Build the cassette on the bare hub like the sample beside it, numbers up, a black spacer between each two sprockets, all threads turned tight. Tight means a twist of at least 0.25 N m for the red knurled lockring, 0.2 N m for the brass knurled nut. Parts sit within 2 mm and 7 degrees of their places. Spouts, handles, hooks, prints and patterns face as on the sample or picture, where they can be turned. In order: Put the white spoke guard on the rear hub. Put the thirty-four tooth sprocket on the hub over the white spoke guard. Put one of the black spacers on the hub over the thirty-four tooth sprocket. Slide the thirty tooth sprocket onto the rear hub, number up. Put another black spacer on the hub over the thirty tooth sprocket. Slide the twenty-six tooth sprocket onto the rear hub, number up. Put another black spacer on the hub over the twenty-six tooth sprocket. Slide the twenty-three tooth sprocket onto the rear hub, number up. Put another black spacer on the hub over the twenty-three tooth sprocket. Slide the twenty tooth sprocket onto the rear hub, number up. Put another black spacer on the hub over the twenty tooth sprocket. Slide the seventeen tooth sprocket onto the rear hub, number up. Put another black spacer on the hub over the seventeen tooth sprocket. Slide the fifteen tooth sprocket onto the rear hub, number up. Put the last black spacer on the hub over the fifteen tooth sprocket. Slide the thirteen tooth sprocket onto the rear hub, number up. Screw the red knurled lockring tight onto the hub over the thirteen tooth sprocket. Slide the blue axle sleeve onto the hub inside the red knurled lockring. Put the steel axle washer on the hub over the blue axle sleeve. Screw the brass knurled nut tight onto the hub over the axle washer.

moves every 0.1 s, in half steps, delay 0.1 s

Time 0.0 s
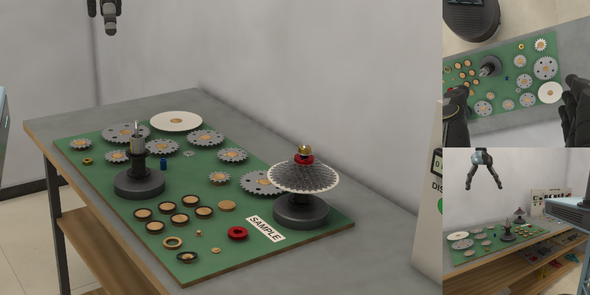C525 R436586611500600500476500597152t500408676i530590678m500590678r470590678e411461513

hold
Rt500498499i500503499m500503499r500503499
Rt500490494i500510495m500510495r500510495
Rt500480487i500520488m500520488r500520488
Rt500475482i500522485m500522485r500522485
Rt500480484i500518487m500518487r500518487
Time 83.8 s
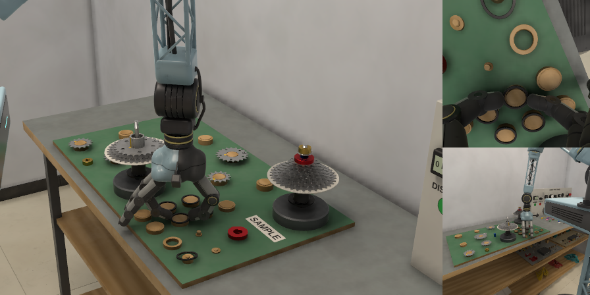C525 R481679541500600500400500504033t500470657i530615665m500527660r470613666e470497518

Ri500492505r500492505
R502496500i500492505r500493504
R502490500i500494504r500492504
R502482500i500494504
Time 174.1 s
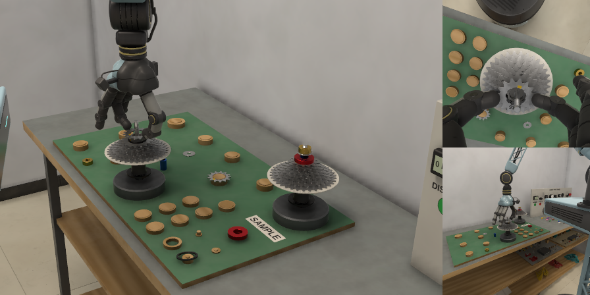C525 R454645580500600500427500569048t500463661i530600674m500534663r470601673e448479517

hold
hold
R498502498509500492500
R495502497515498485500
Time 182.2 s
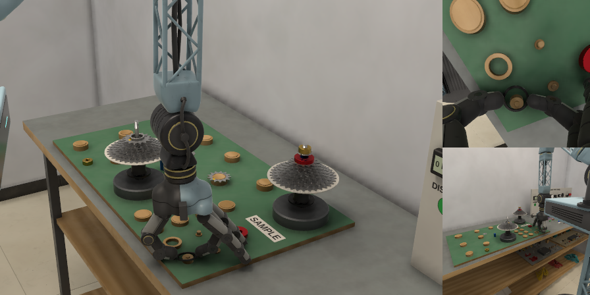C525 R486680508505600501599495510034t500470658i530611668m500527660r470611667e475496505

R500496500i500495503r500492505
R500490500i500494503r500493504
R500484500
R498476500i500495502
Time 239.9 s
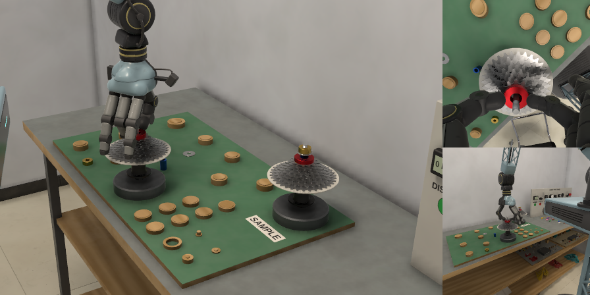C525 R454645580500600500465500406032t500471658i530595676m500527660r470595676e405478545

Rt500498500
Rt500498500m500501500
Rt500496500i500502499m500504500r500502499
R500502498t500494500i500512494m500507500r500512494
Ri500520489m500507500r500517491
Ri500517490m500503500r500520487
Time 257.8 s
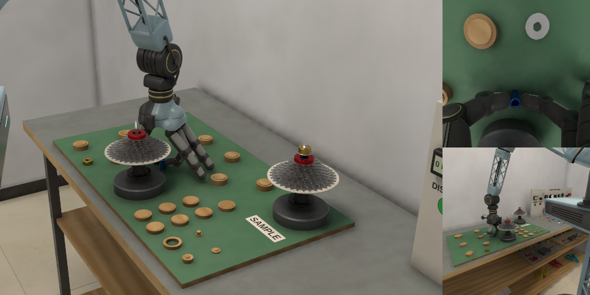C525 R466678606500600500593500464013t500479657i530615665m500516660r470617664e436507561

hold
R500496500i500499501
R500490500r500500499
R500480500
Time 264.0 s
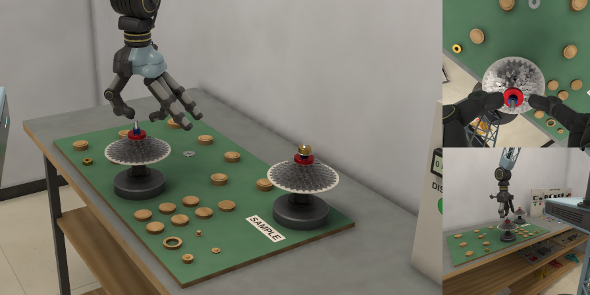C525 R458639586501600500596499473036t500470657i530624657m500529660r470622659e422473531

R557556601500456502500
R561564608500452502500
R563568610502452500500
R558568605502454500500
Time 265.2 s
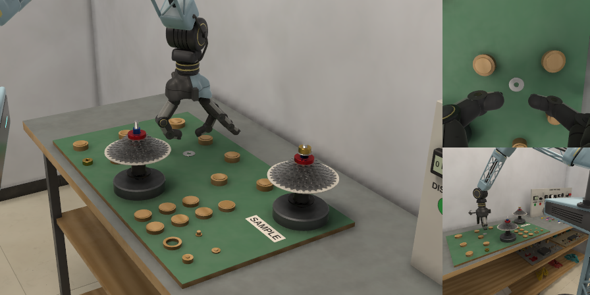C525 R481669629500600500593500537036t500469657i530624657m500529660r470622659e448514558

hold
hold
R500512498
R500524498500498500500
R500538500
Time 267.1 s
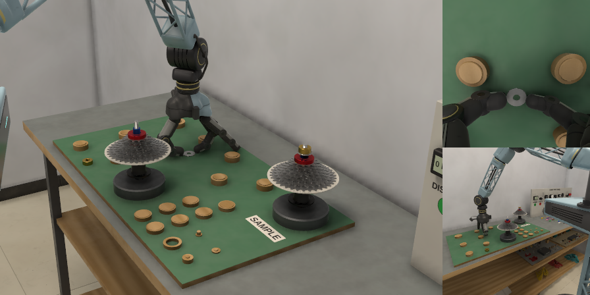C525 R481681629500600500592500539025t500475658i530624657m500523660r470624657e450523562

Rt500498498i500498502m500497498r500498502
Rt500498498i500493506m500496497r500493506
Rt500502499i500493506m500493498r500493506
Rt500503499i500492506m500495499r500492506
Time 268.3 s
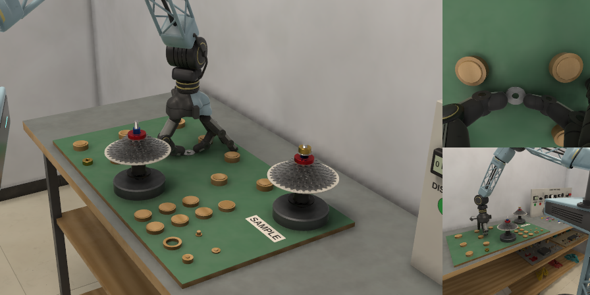C525 R482680629501600501592498539023t500475658i530613666m500521660r470614665e450522562

R497464496i500492505r500493504
R494442489i500492504r500493504
R484418471e490428459
R471402449i500496502r500495503e481406445
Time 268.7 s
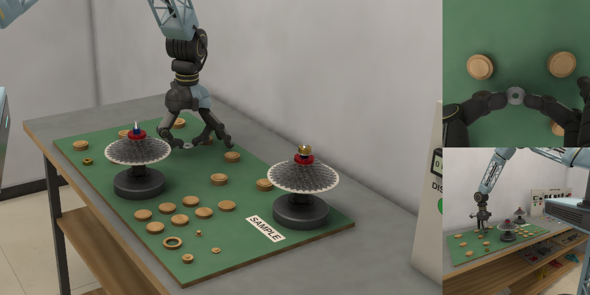C525 R481673628500600500592500539023t500475658i530604672m500521660r470605671e449516559

R463396430e478396429
R452400416e470396422
R449406408e463398420
R446412403e455404419
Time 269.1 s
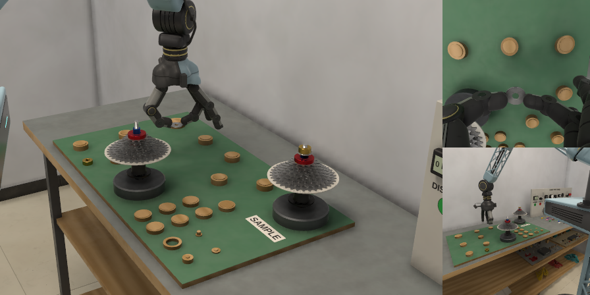C525 R474653614500600501592499539023t500475658i530600673m500521660r470601674e444495545

R445420401e453412418
R445438399e454424424
R446456403e458438433
R456478421e468458451
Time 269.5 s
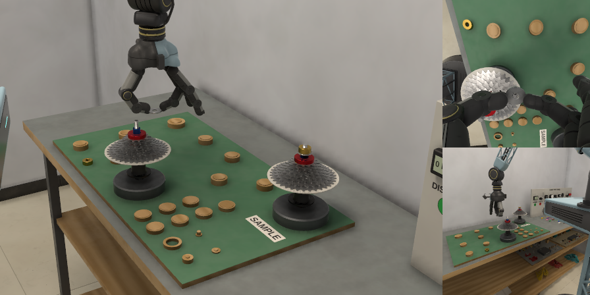C525 R462637594500600501592499539023t500475658i530600673m500521660r470600674e434476528

R468494441e480476469
R480506463e493492487
R490510482
R495510493498500500500
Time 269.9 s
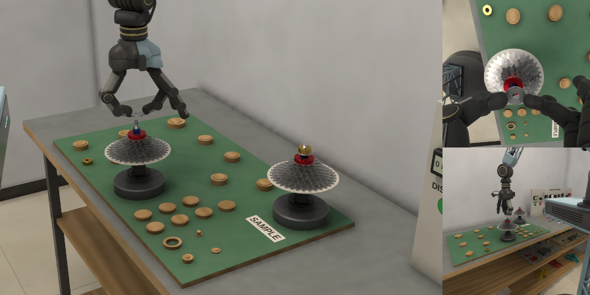C525 R455634580500600501592500539023t500475658i530600673m500521660r470600674e429470521

R498508498
hold
hold
hold
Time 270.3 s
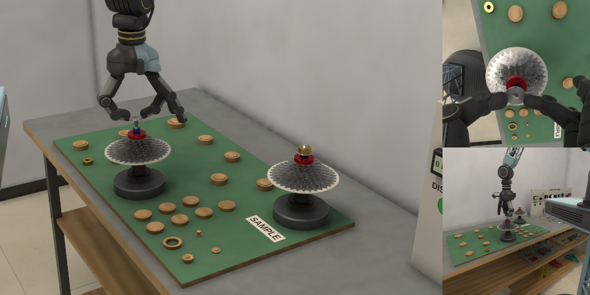C525 R454636580500600500592500539023t500475658i530600673m500521660r470600674e429470521

R504502497
R505504497
R504508497
R502510500
R500514500
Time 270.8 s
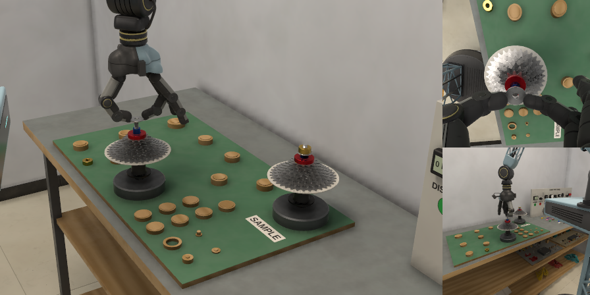C525 R455637580500600500592500539023t500475658i530600673m500521660r470600674e430471522

R500518500
R500520498
R500518498
R500510500
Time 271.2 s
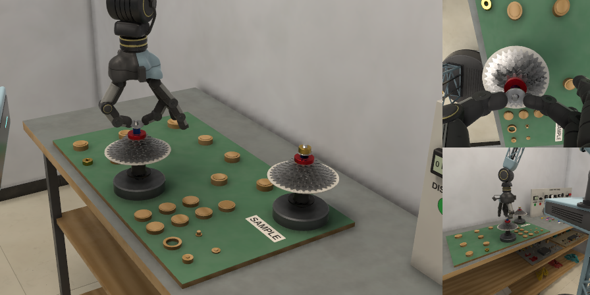C525 R455641580500600500592500539023t500475658i530600673m500521660r470600674e431473525

hold
hold
hold
Rt500502499m500497499
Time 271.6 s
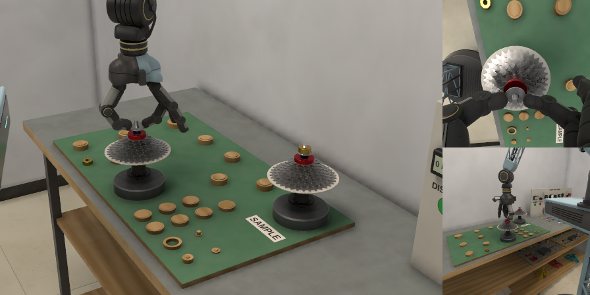C525 R455642580500600500592500539023t500475658i530600673m500521660r470600674e431474525

Rt500500501m500499500
Rt500499500m500501500
hold
Rt500498500i500503498m500503500r500503498
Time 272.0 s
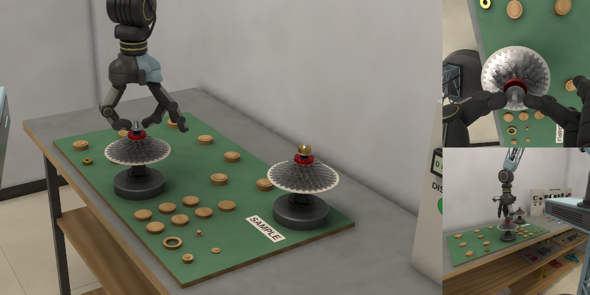C525 R455642580500600500592500539024t500474658i530600673m500521660r470600674e431474525

Rt500495500i500513493m500506500r500513492
Rt500495500i500515491m500507500r500516490
Ri500514491m500505500r500516489
Ri500512491r500512491
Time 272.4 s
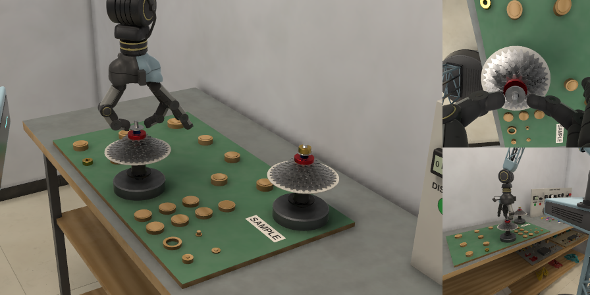C525 R455642580500600500592500539033t500470658i530612666m500527660r470614666e431474525

Ri500510493r500508493
hold
Ri500503498r500502498
R502496498r500503497
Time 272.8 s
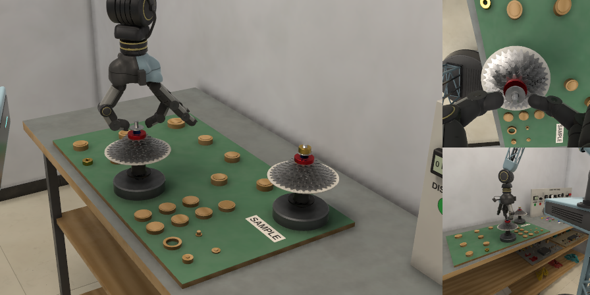C525 R455642580500600500592500539036t500469658i530624658m500528660r470620661e431474525

R502488498r500503497
R498480500t500501500m500499500r500504496
R495474505t500504499i500498501m500494498r500503497
R484480513500496500500t500502500i500501500m500498500r500505495
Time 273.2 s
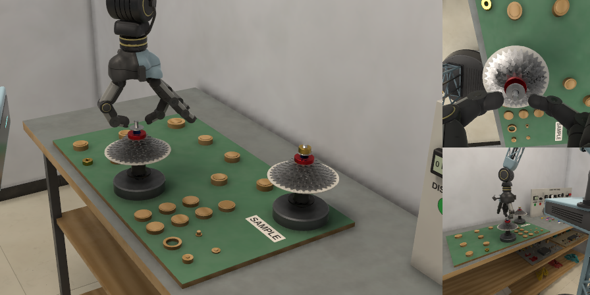C525 R455639580500600500592500539036t500469658i530624657m500528660r470619662e430472524

R469494527500494500500t500502499i500501500m500497499r500505496
R446514548500490500500t500505498i500496504m500492497r500502498
R424532566500486500500t500501500i500501500m500501500r500505496
R410552579500482500500i500501499r500505496
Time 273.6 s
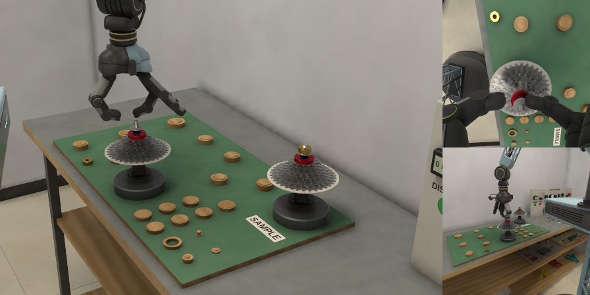C525 R444640589500600500589500545025t500473657i530622660m500521658r470619662e426474530

R403566585500480500500i500503497r500505496
R404578582500480500500m500502501r500503497
R411580577500482500500
R427574564502486500500r500502498
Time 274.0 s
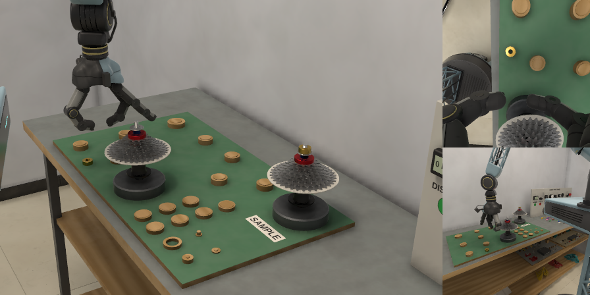C525 R425655607500600499582501557030t500472658i530624657m500526660r470622659e419486550

R446564546502490502500
R469548527502494502500r500504496
R488530511
R496514503
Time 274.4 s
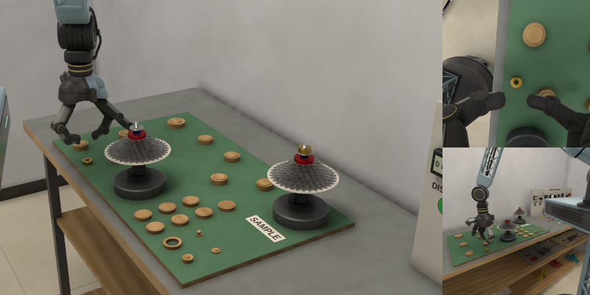C525 R417666613500600499579501561031t500472657i530624657m500526660r470622659e416494559

R500504498
Rr500504496
hold
hold
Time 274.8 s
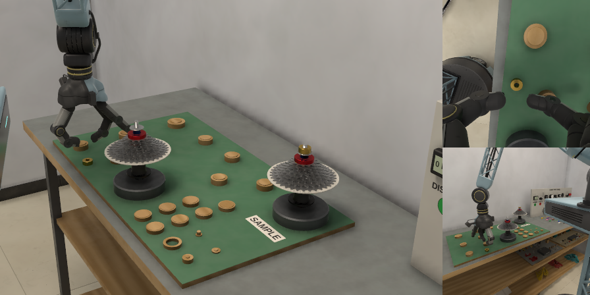C525 R417667613500600500579500561031t500472658i530624657m500526660r470622660e416495560

hold
R500512500
R500526500500498500500
R500538500
R502544498500498498500
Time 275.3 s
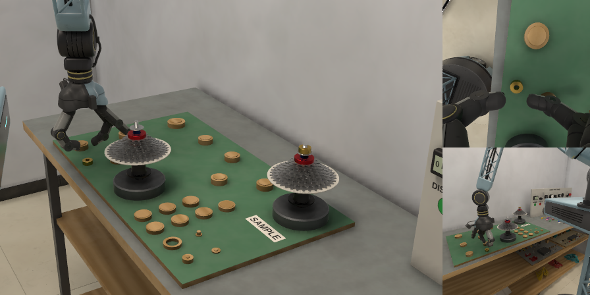C525 R417670614500600500579501562031t500472658i530624657m500526660r470622660e416497562

R502540498
R500532500502498500500
R500520500
R500514500
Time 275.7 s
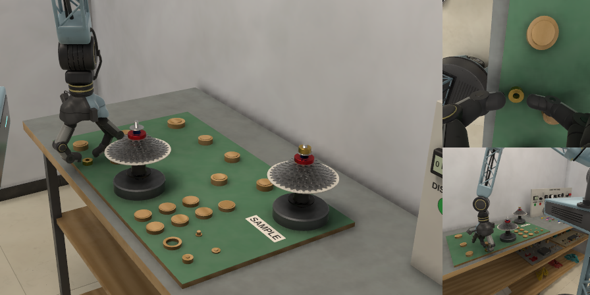C525 R417678613500600500578500563031t500472658i530624657m500526660r470622660e416503567

hold
hold
R502498498
hold
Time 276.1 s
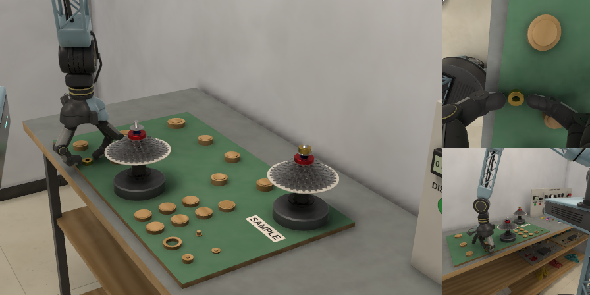C525 R417679614500600500578500563031t500472658i530624657m500526660r470622660e416504568

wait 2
Rt500503500m500497500r500503497
Rt500505500m500495500
hold
Rm500495500
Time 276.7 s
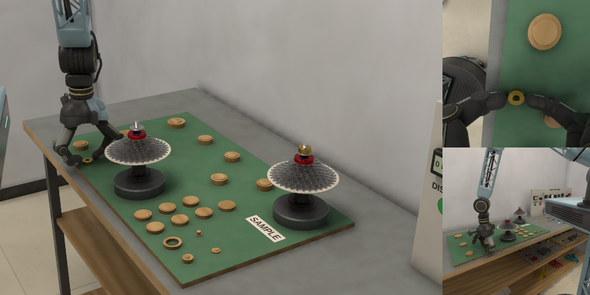C525 R417679613500600500578500563026t500474657i530624657m500524660r470621660e416504567

Rt500503500m500495500
Rm500495500
Rt500499500m500499500
Rt500500499i500499501m500497498r500503497
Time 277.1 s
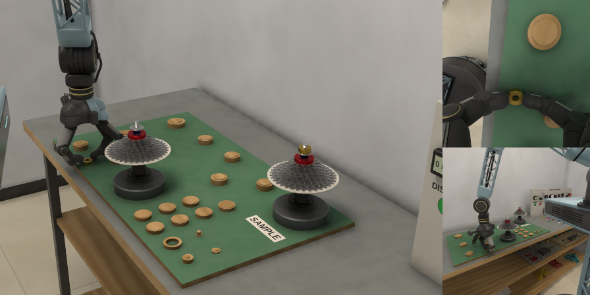C525 R417679613500600500578500563019t500477658i530624657m500519660r470621660e416504567

Rt500502498i500494505m500496497r500499500
Ri500493506m500496498r500498502
Rt500503499i500492506m500496499r500498502
Rt500504499i500492506m500495499r500498501
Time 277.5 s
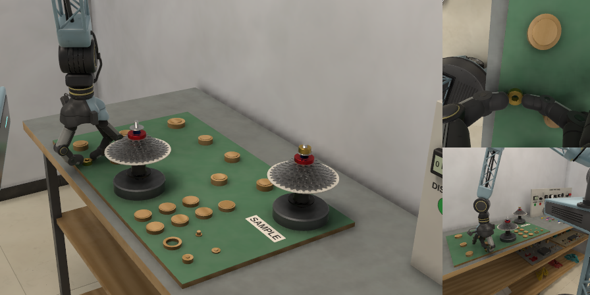C525 R417679613500600500578500563018t500477657i530620661m500518659r470617664e416504567

Ri500492506m500494498r500497502
Rt500505498i500492505m500493497r500495504
Rt500506498i500492505m500492497r500492505
R500498500i500492505r500492505
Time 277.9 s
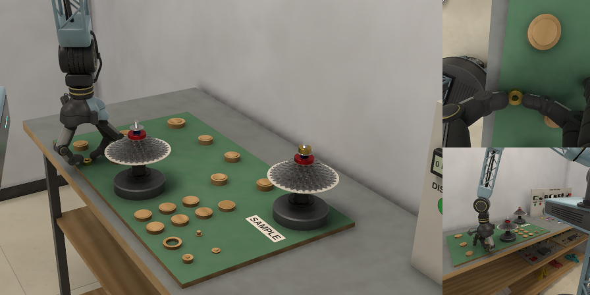C525 R417679613500600500578500563018t500477658i530611668m500518660r470614666e416504567

R500494500i500492505
R500488498i500492505r500492505e509492492
R500480498t500505497i500492504r500492504e510488488
R502464498500496500500e510476478
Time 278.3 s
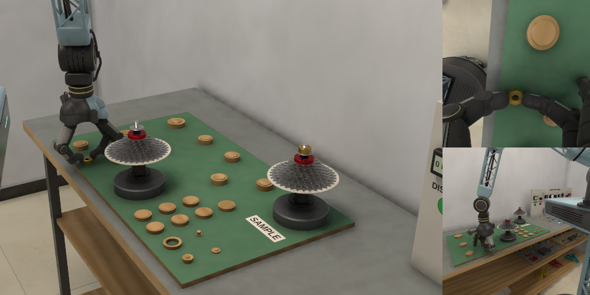C525 R417678613500600501578499563018t500477658i530603672m500518660r470606671e416503567

R504444497500486500500i500496502r500496502e513460465
R509424492500468500500i500496502r500495502e524448448
R517410484498448500500e537440431
R522404479498430502500e549442421
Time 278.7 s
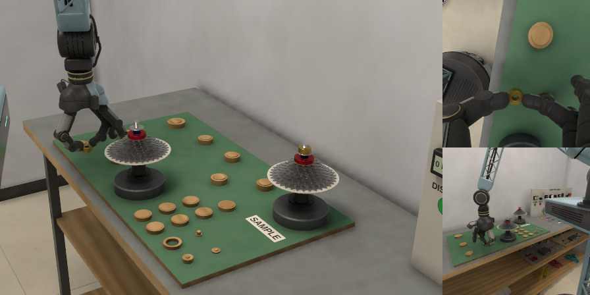C525 R418665612501600501567499574018t500477658i530596676m500518661r470597675e421492556

R526406476498418502500e556446415
R528412476500412500500e558454415
R528418476500412500500e555462418
R526424476498414500500
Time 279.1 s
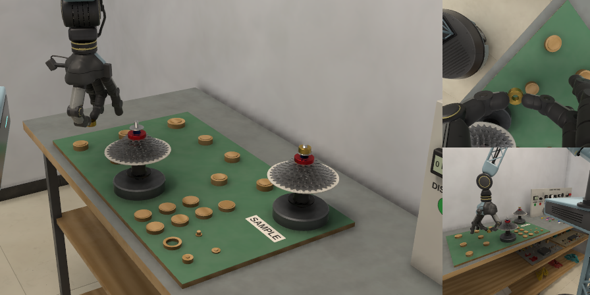C525 R424646607501600501513499599018t500477658i530595677m500518661r470595676e431482538

R528436478498414502500
R528452476498412502500
R530470476500412500500
R527486474500410500500
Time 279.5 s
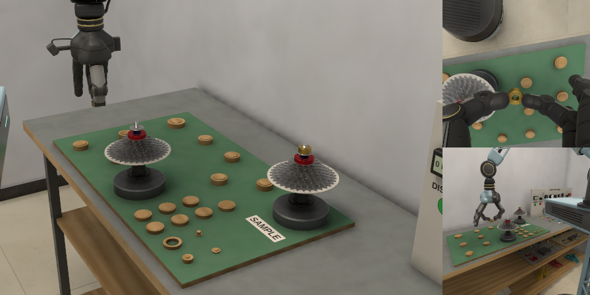C525 R429634603500600501459500591018t500477658i530595677m500518661r470595676e439478527

R528496476500408500500
R530500476498408500500
R530498476500408500500
R527500474500408502500
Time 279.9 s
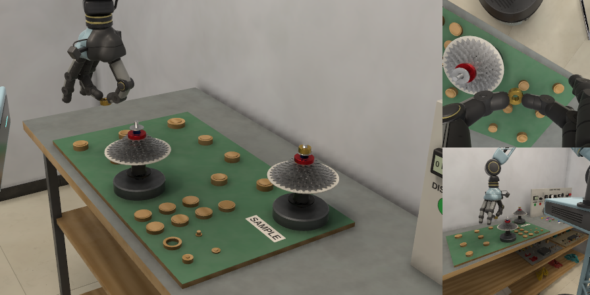C525 R436632597500600500408500538018t500477658i530595677m500518661r470595676e452481516

R527500474500408500500
R529500474500408500500
R528500476500408500500e560530455
R529500474500410500500e560534453
